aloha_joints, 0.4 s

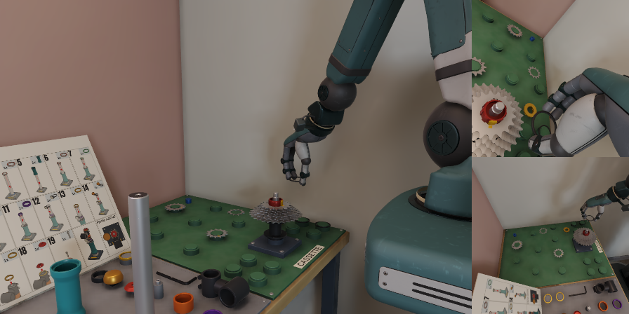R joints 29 6 143 -7 0, 421 -181 167, 1 -1 -100, 88 -48 2, 36, tips 15 21 125, 21 71 125, 4 71 125. Torso joints 646. Base. Camera 4 632 405, 58 -79 -20, -81 -59 -1
[0.501, 0.100, 2.497, -0.119, -0.001, 0.37, 0.015, 0.021, 0.125, 0.021, 0.071, 0.125, 0.004, 0.071, 0.125, 0.646, 0.000, 0.000, 0.000]

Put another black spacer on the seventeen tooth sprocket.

[0.361, 0.131, 2.493, -0.144, 0.005, 0.21, 0.015, 0.027, 0.123, 0.021, 0.068, 0.124, 0.004, 0.069, 0.125, 0.646, 0.000, 0.000, 0.000]
